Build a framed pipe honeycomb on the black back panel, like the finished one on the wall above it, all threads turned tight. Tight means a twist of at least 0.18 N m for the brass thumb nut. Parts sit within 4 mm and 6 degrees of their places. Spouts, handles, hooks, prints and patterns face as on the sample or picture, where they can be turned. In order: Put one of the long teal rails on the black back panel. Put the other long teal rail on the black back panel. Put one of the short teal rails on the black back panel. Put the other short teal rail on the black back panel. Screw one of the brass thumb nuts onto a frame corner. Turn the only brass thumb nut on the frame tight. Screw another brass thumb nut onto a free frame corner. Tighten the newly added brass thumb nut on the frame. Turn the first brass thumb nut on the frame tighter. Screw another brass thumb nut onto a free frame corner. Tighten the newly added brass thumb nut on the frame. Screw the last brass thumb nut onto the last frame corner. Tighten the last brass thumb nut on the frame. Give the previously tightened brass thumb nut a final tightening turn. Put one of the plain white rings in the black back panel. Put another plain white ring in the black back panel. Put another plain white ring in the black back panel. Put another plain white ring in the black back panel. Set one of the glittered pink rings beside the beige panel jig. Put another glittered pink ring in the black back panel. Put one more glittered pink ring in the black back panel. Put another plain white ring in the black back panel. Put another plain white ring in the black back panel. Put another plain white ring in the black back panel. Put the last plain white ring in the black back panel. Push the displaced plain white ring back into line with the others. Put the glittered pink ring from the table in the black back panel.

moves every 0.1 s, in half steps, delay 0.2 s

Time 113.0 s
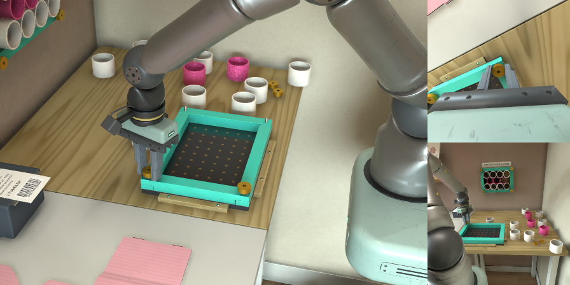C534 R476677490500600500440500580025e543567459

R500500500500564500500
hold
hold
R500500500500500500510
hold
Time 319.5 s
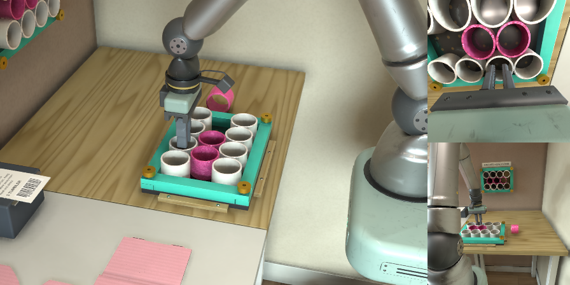C534 R492675513500600500476500403014e554552499

hold
hold
R500500500
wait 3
R500500500500500500488
hold
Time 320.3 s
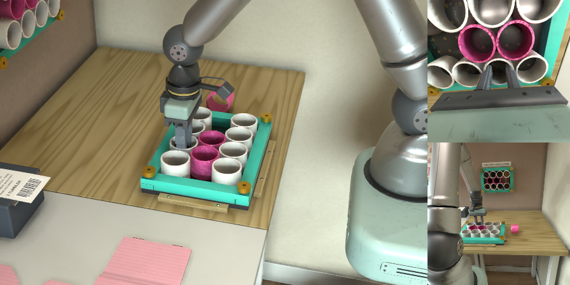C534 R492677513500600500476500403028e553553499

hold
hold
R500492500
R500480500
R500466506499496501500
R502456516500490503500
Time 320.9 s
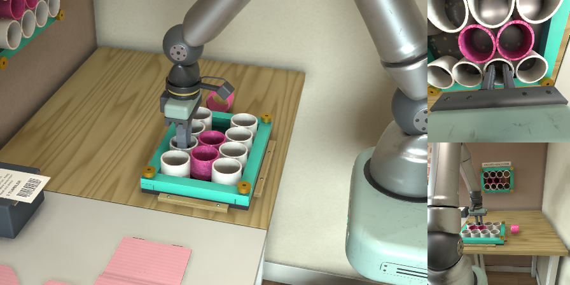C534 R492676513500600500476500403016e554552499

R507462537502476510505
R512480563502458518500
R515494586499446524500
R517498593496442527500
R517498593495440528500
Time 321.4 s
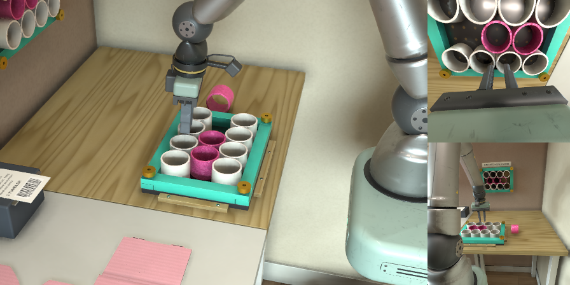C534 R494667526487599499505500400021e564548505

R516498590494440527500
R518500589491440524500
R521498589486438523500
R522498590484438523500
R524496591481438520500
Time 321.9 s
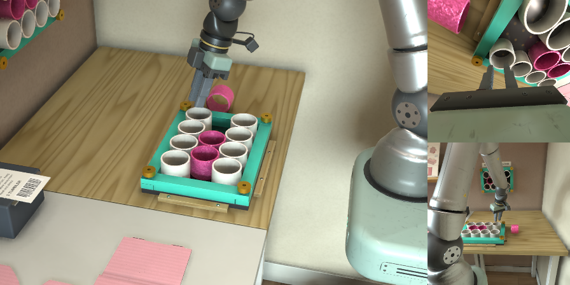C534 R499667551470593478558499418021e574552528

R525498590479436519500
R526502588476438516500
R528512581478444512500
R521534562482458508500
R515552539487472505500
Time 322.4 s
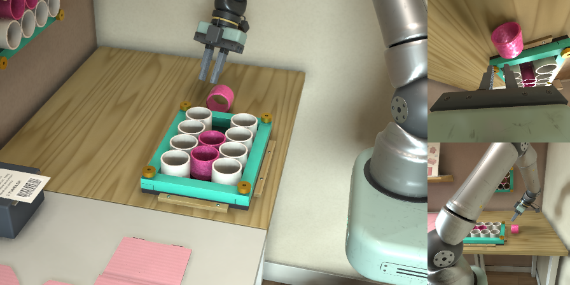C534 R506667575478580444593500463021e576572557

R508558518496486502500
R502550504500496500500
R500534500
R500520500
R500508500
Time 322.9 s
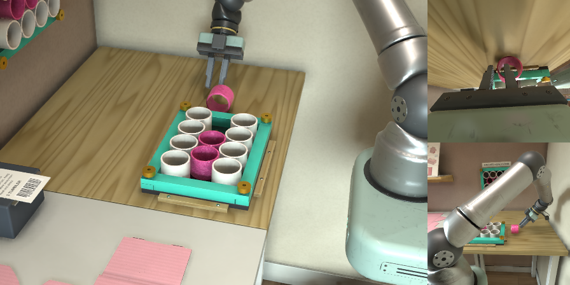C534 R508680580485577437597500476021e573585566

hold
R500500500
hold
R499500499
R497500494496500502500
R497500489493500502500
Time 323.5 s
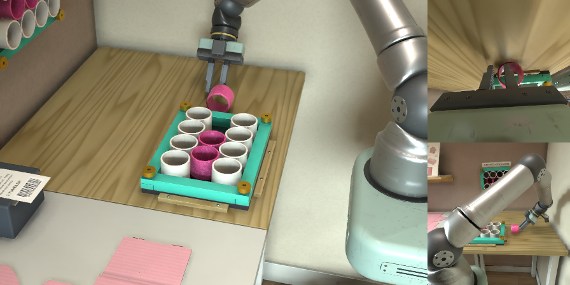C534 R508681580484577438597500476021e573586567

R497500489490500502500
R497500486490500502500
R497500486490500502500
R497500486492500503500
R495500487492500503500
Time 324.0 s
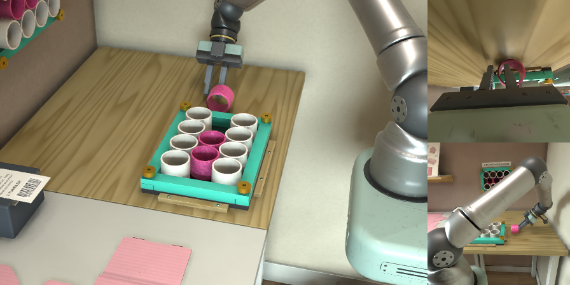C534 R507681577483571432597500476021e573588568

R495500487490500502500
R496500490493500502500
R498500493496500502500
hold
hold
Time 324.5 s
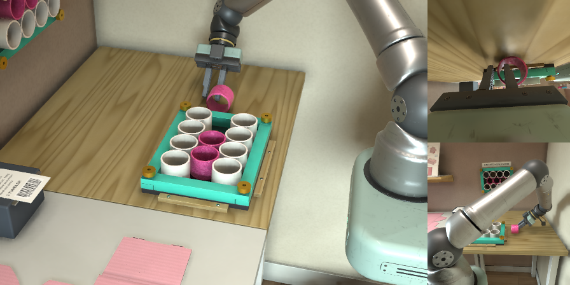C534 R506681574482566427597500476021e573590570

R500500500500500500487
hold
hold
hold
hold
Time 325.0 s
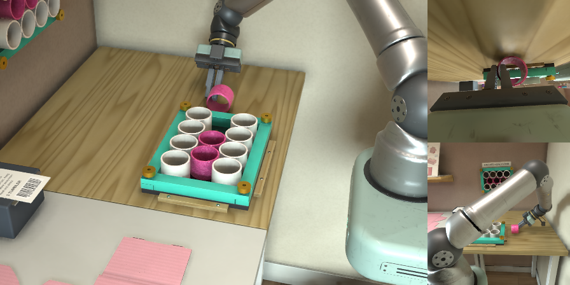C534 R506681574482566427597500476007e573591570

hold
R499492501504506498500
R497482500508512497500
R497466500517520494500
R496454502525528491500
R497448500531532488500
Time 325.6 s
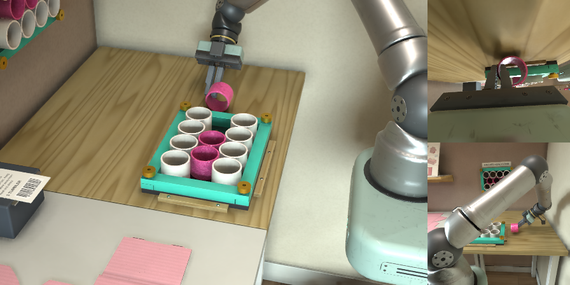C534 R505677574477571433595500467007e575583566

R497450497531534485500
R498454493531536482500
R501460490529536481500
R501466487529534478500
R504472484528534477500
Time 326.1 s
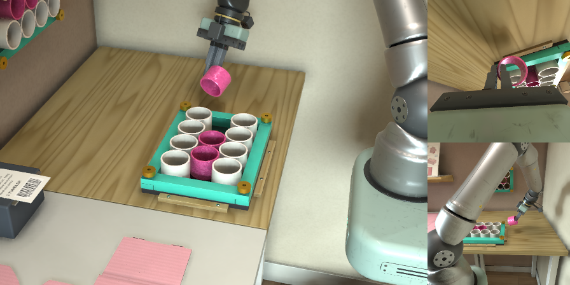C534 R505664573473591469577500436007e577560544

R505478477526536475500
R506484476523536473500
R506490470520536470500
R509494467519536471500
R510498463518536470500
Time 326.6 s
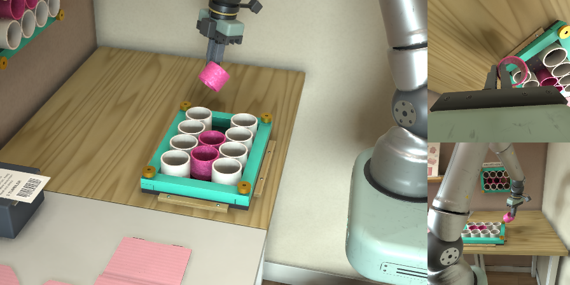C534 R506659567490599495554501416007e572551524

R512500461515536467500
R510500460513536466500
R512500459510536466500
R512500456508536466500
R512500456506536464500
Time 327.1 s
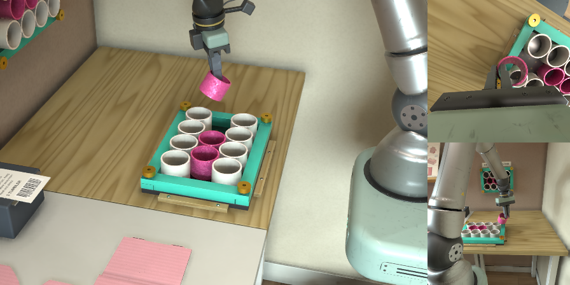C534 R509658556520598507523502403007e563551514

R512498453503536465500
R510498454500536465500
R510496454499534466500
R509498459496530469500
R506506464495524476500
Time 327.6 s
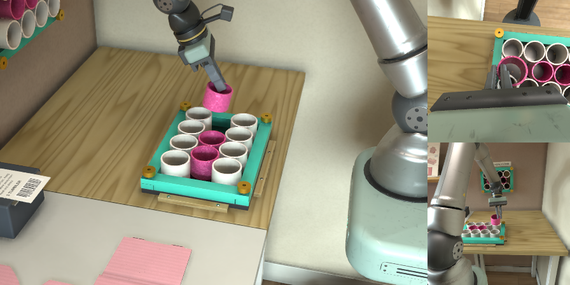C534 R513658542554584495488503401007e550558513

R505516474495518482500
R504520484497510489500
R501518493498504496500
R500510497
hold
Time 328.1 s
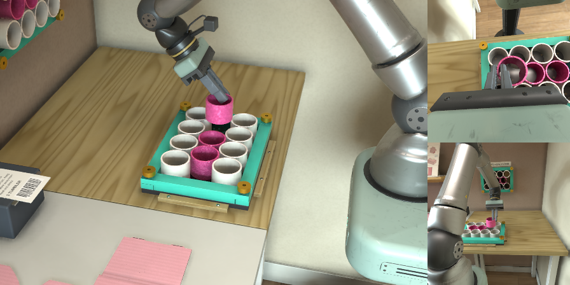C534 R514661537563577486477502403007e543564515

hold
R499502501
R497506503
R499508501
R500508500
R500508500
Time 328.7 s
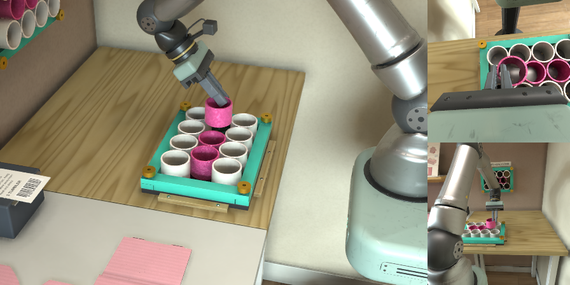C534 R513663538563577486477502403007e543564515

R500506500
R500506500
R500506500
R500504500
hold
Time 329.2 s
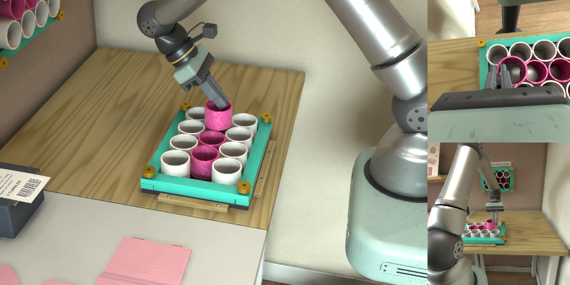C534 R513665538563577486477502403007e542565515

R500500500
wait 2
R500504500
R500512500
R500518500
R500522500
R500526500
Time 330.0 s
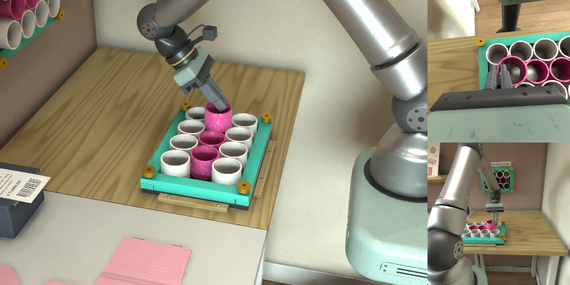C534 R513667538563577486477502403007e541566516

R500526500
R500524500
R500520500
R500514500
R500510500
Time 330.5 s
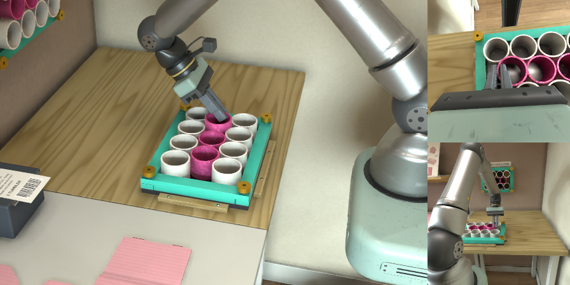C534 R513673538563577486477502403007e538569517

hold
hold
hold
R500500500500500500510
hold
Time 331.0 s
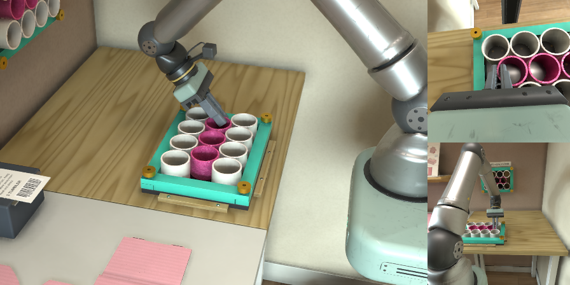C534 R513675538563577486477502403007e538570517

hold
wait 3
R499500499
R494500497
R493500496
R491500495
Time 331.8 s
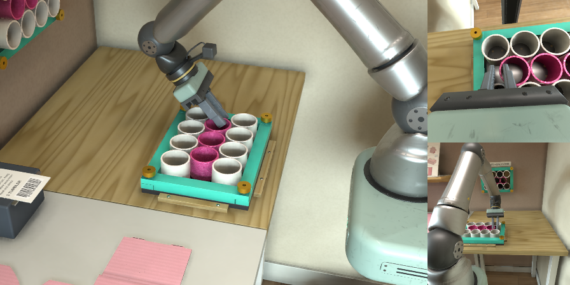C534 R513675537563577486477502403017e537570517

hold
R496500496
hold
hold
R500488500
R500474500
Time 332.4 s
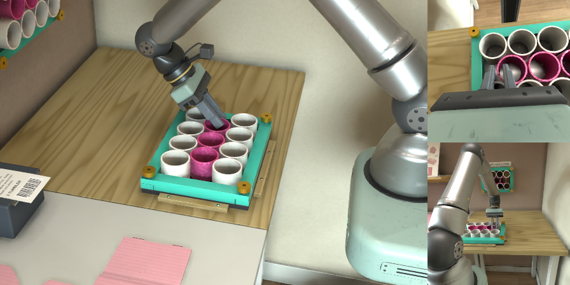C534 R512675536563577486477502403017e537570517

R500460497501500501500
R497458492502500504496
R494472478502500513500
R491490463503500520500
R489500451508500527500
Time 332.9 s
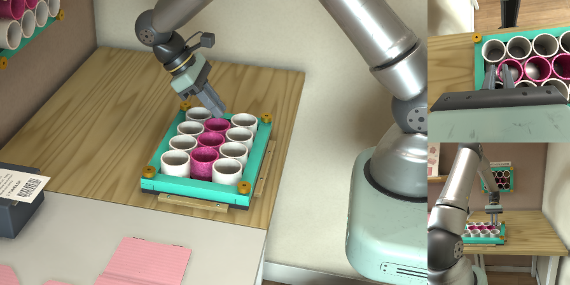C534 R511667534559580487476502403013e542564514

R486504442508500532500
R484504441507500534500
R483502442507500534500
R484502441507500534500
R484502441507500534500
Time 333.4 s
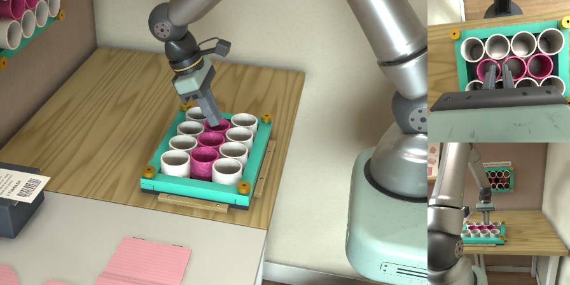C534 R507667519534594493476502403013e554553505

R484502444505500532500
R486502448505500530500
R488504458505500524500
R489506468505500518500
R494510480502500513500
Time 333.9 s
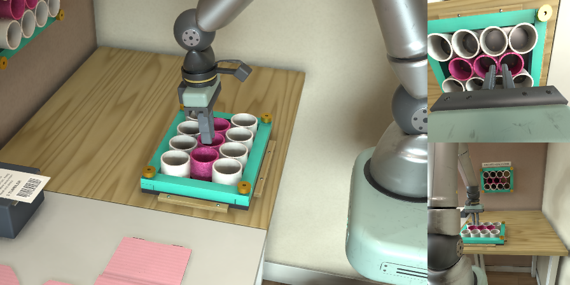C534 R503668505506600499476500403013e565547497

R498514490
R498510496
R499504499500500500500
hold
hold
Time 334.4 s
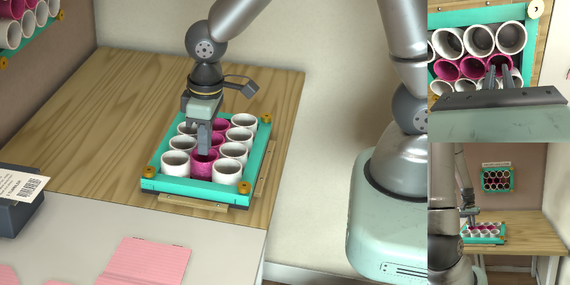C534 R502670502500600500476500403013e565547496

R501510501
R501520501
R502524504
R502522507
R502520507
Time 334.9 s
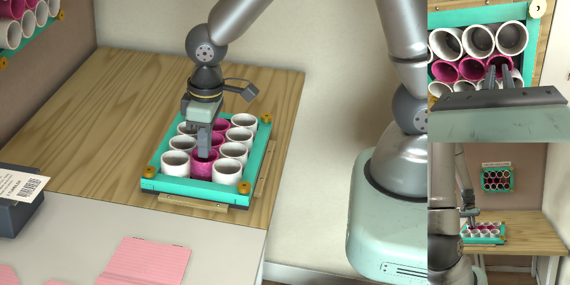C534 R503674502500600500476500403013e563548497

R502514504500500500515
R500506503
hold
hold
hold
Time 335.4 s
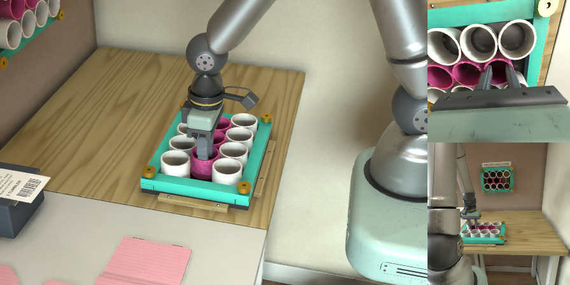C534 R503677503500600500476500403028e561549497

hold
R500500500500500500494
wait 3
R500500497
R498500496
R500498494
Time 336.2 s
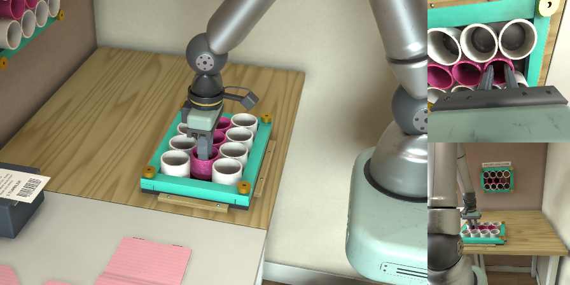C534 R503677503500600500476500403022e561549497

R500494494
R498482496
R497464500
R490460510
R475470523
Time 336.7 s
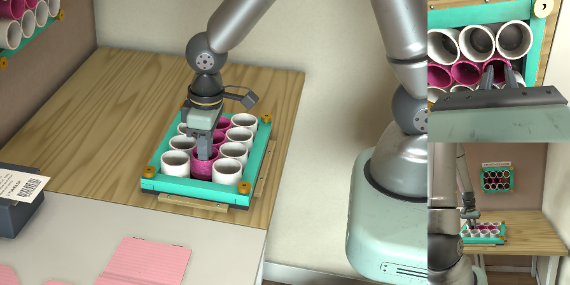C534 R502673502500600500476500403022e564548497

R461486535
R454496542
R461510538
R475526523
R489534512
